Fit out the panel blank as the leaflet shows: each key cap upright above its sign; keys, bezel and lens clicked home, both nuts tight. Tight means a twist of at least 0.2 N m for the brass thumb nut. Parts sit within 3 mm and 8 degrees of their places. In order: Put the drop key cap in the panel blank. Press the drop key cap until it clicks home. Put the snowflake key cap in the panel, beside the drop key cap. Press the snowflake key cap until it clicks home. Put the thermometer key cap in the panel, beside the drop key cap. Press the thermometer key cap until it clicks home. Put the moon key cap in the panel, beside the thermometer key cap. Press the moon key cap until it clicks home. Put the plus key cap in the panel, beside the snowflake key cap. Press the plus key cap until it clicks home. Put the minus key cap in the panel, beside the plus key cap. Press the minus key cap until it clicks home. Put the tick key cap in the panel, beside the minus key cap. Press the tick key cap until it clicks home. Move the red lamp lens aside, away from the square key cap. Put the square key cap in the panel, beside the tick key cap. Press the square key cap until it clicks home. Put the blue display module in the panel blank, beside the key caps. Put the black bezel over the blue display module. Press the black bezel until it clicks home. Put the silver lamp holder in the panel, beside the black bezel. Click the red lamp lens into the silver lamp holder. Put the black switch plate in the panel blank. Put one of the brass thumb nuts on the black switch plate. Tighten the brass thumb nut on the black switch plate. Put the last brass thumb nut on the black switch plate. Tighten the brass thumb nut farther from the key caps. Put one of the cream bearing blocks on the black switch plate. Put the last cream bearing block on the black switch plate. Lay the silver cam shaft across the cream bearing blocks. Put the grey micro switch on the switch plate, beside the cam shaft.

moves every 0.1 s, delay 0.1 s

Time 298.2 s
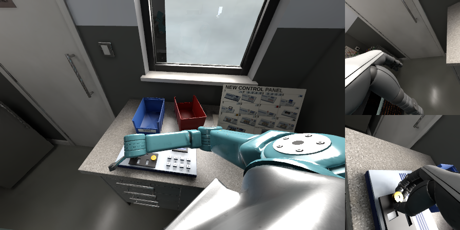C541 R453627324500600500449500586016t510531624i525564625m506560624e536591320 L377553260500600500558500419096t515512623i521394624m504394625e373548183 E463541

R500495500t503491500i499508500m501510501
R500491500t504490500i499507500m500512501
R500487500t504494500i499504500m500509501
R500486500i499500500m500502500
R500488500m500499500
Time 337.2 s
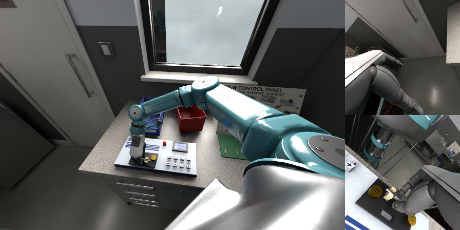C541 R464626317499600500483500401008t515530624i516560626m507545562e529551337 L377553260500600500558500419096t515512623i521394624m504394625e373548184 E463541

R500498500t500498500i499502500
R500491500t500496500i499505500m500500501
R502484500500501500500t500490500i499511499m500500502
R513481501501506500500t500492500i500511499m500499507e520484506
R528481501501511499500t500496500m500499505e538480508
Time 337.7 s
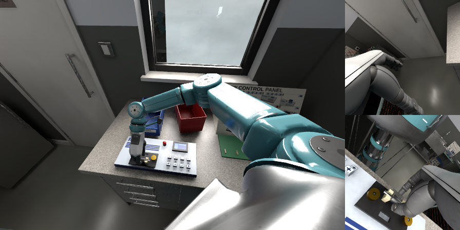C541 R466621318499600501480501402021t515522624i515569625m507545565e533547339 L377553260500600500558500419096t515512623i521394624m504394625e373548184 E463541

R546487502502518499500i500503500m499498508e558481506
R558494502504523498500m499500506
R564498502505527497500
R564500501505530497500m500500502
R562500501505532496500m500500501
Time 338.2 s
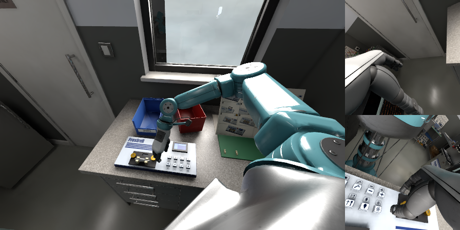C541 R496618318505600508441509420022t515521624i515573625m506544573e570540336 L377554260500600500558500419096t515512623i521394624m504394625e373548183 E463541

R561500500504533495500m500500501
R560500501503534495500
R560500502502535495500
R559500503502537494500
R559500504501537494500
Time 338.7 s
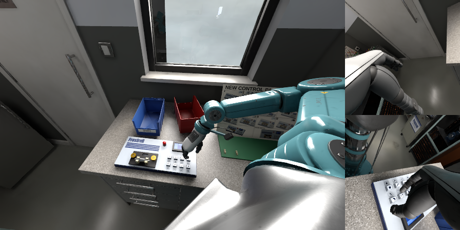C541 R525618318517598507408518465022t515521624i515573625m506543574e601543316 L377553260500600500558500419096t515512623i521394624m504394625e373548183 E463541

R559500504500537495500e540512426
R559501504500538496500e531511423
R558500504500538497500
R559500504499538498500
R559500504500538499500e505501434
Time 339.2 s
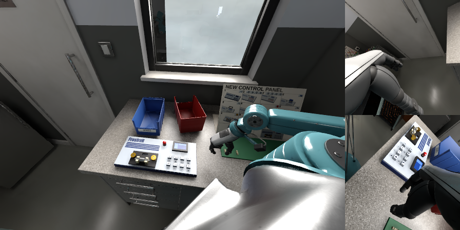C541 R559617319522597490411524538022t515521624i515573625m506543574e621547269 L377553260500600500558500419096t515512623i521394624m504394625e373548184 E463541

R559501504501538500500e500492444
R559501503501538501500e498475457
R560500502502538502500e496460469
R560500503503537502500e495456478
R561500503504537501500e494458487
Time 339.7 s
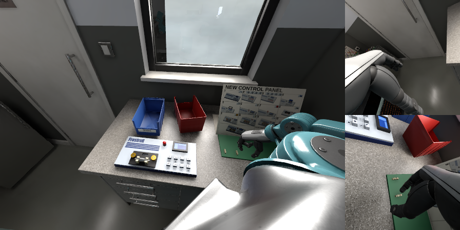C541 R591617320509598481457521588022t515521624i515573625m506543574e619533248 L377553260500600500558500419096t515512623i521394624m504394625e373548184 E463541

R562500502505537501500e493462495
R562500502506536500500e493468501
R563500501507534499500e495478503
R563500501507533499500e498490501
R564500501507532499500e500500500
